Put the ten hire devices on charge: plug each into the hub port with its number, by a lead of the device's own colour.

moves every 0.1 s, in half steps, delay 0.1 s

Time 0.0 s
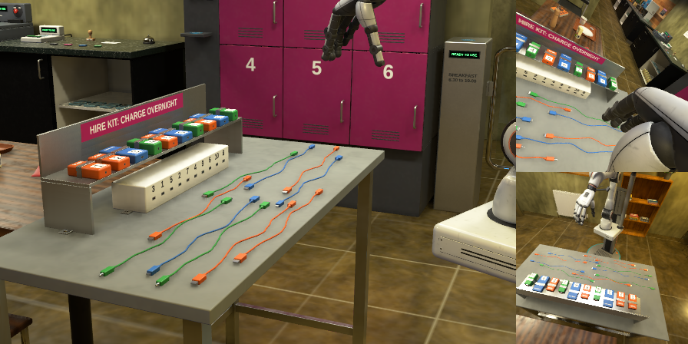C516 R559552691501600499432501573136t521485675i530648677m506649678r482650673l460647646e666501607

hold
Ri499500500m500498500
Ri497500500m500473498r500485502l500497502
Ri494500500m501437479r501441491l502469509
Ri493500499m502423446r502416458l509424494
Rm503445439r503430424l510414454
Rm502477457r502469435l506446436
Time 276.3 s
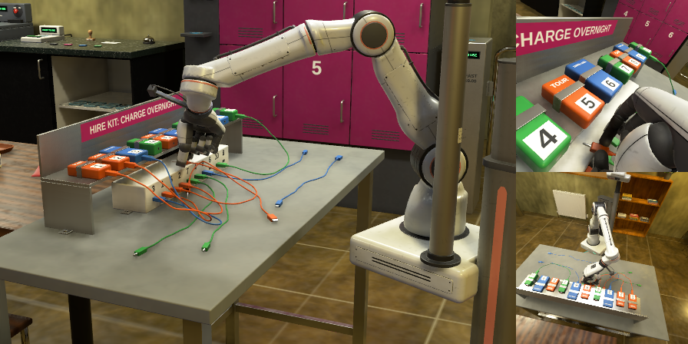C516 R453624702477597505519499598000t525554654i525583656m509562591r486559581l469559573e566535668

R538458495499522491500t501517491i503483490m500502499r499502499
R522456499497522490500t502519490i504480489
R502458506497520492500t502521488i504478487r500501499
R486472512498514497500t503524487i505476485
R482488513
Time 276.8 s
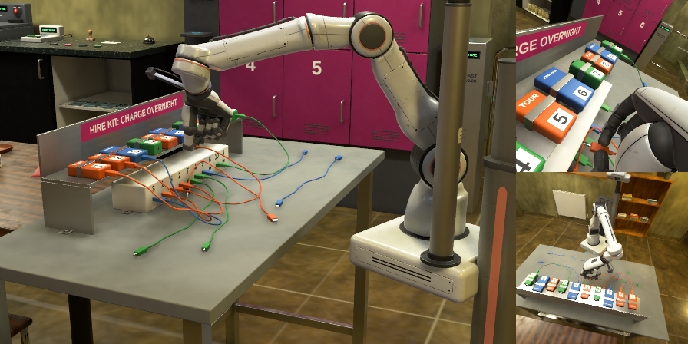C516 R458614702483598507537500593000t525554654i529581656m509564589r485561580l469559572e565536667

R486496508500502500500t503525486i502477486
R497498502t503524487i503478487
Rt503520490i503481490m500501498r500501499l500501499
R503498500500500500500t502515492i502485492m500501497r500501497l500501498
Rt501511495i500489495
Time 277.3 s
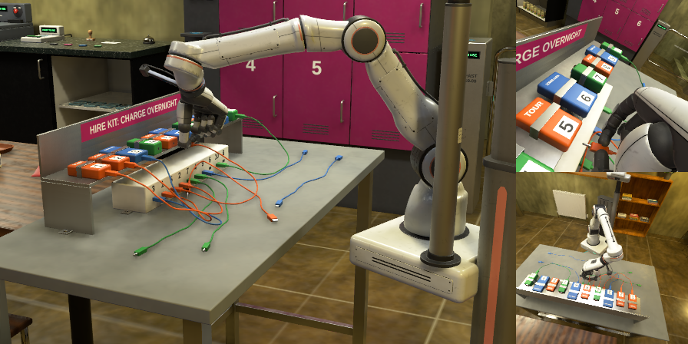C516 R456613703484598507539500592000t525555654i529582656m509565588r486561579l468560572e561538668

Rm500499500r500501499l501500500
Rr500500501
hold
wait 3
Rt502512494i502489494m500500501l501499501
hold
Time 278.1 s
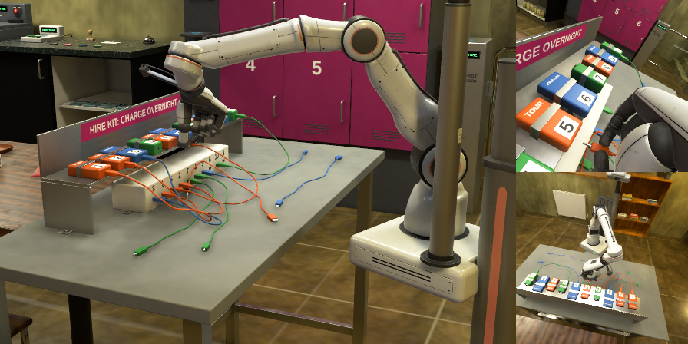C516 R456613704484598507539500592000t525554655i526582657m509564587r486562578l469560571e561538668

R500498500500508500500
R494500502500516500500
R491502501500520500500r499500500
R492500503501522502500t502515492i503486492m500500501
R493498505501516502500t503518490i504483490
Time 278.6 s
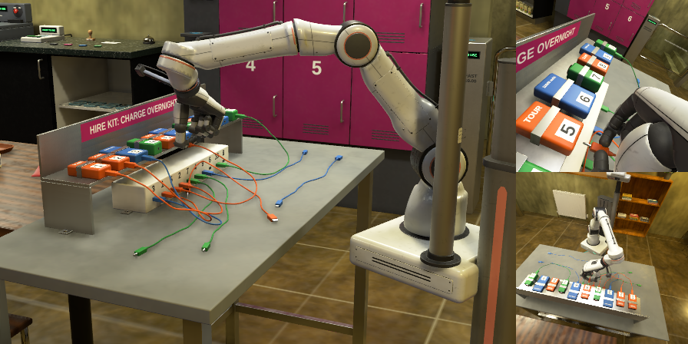C516 R454613704485598509548500588000t525554655i526582657m509564588r486561579l469559572e556542668

R495498503t503520489i504481489
R495498503t503521489
R495498503t502516492i500484491m500501498r500501499l500501499
R495498503t502512494i500488493r500501498
R497498502t502511495i500489494m500500499r500501499
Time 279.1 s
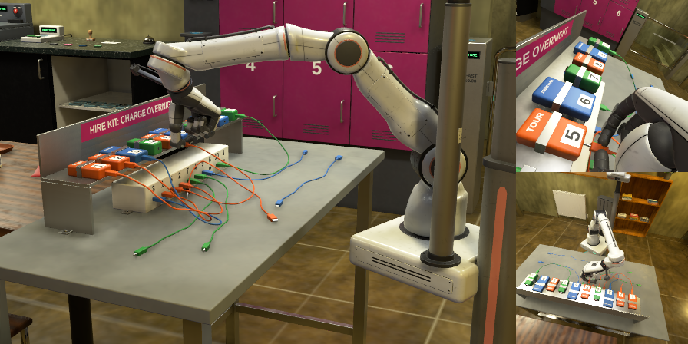C516 R452613705485598510554500584000t525555654i527582657m509564589r485561579l469559572e552545668

Rt503512494i502488494l501500500
Rt503515492i503486492m500499501r500500501l501499501
R501498502t503518491i503483491
Rt503520489i503481489
Rt504522487i504479487
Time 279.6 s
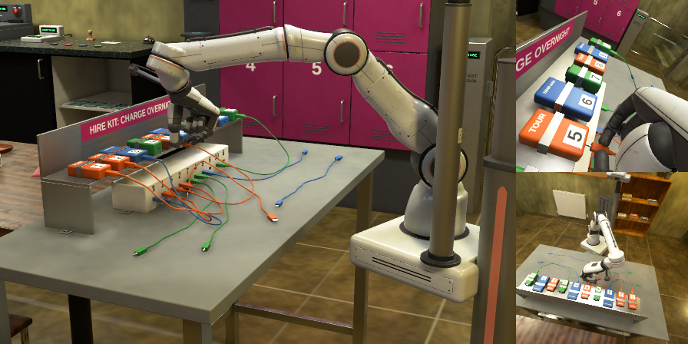C516 R451613705485598510554500584000t524554654i526582656m509564588r486562579l468560572e551546668

Rt505524486i505476485
hold
Rt505525486
hold
hold
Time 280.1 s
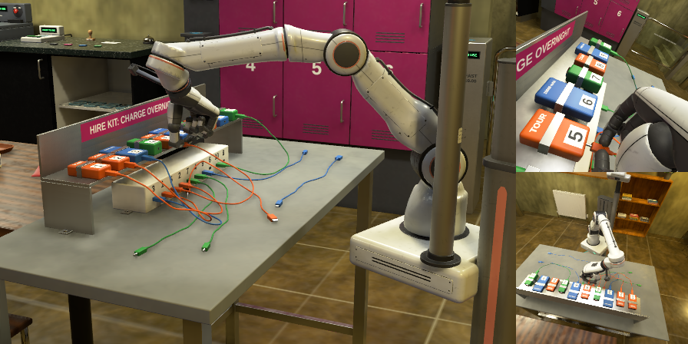C516 R451613705485598510554500584000t524555654i526582656m509564588r486562579l468559572e551546668

R500498503
R498498504
R495500503501502502500
R493500505501506504500
R495500503501510504500
R493500505501512504500
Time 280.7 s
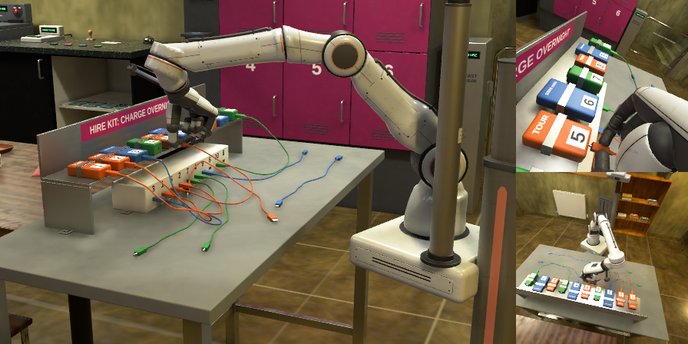C516 R450613705484598511555500584000t524555654i526582656m509564588r486562579l469559572e550547668

R491500504502512506500
R492500506503512505500
R490500507503512505500
R489500508503510505500
R487500509502508503500t506524486
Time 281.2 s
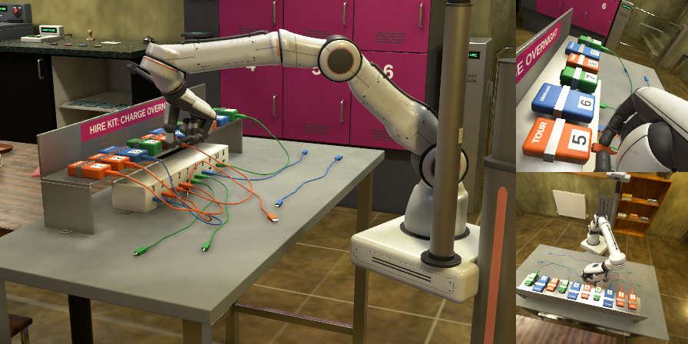C516 R449613705480597515565501576000t522555654i526582656m509564588r486562579l468559572e547550668

R486502508501506502500
hold
R490502507500500500500
hold
hold
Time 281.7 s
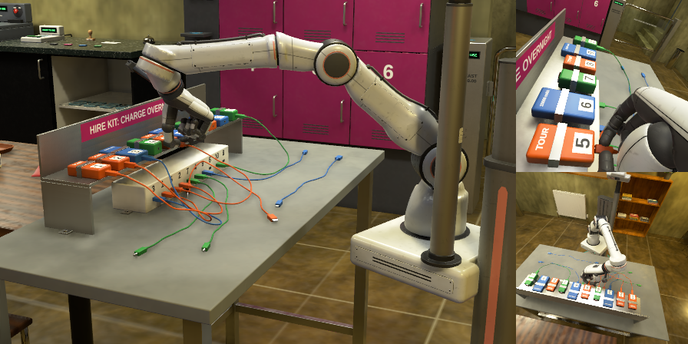C516 R448613706479596517568502573000t518556653i526582656m509564588r486562579l469559572e545552668

hold
hold
R493502505
R489502505
hold
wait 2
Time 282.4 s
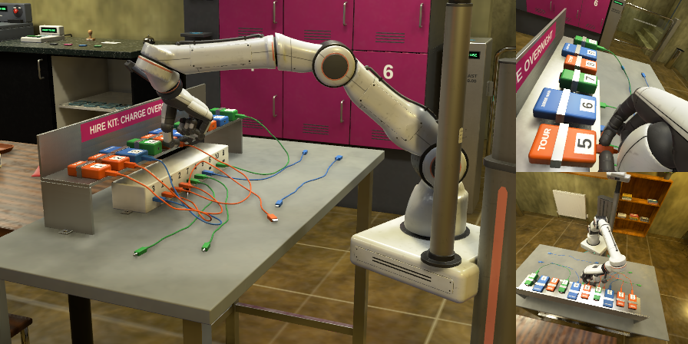C516 R447613706479596517569502573000t517557653i526582656m509564588r486562579l469559572e544553668

R500502503t505512495i502487494
R504502502t500500501i500499500
R504502502t500499500i500501500
Rt500499499i500501500
R503504500t501499499i500502500
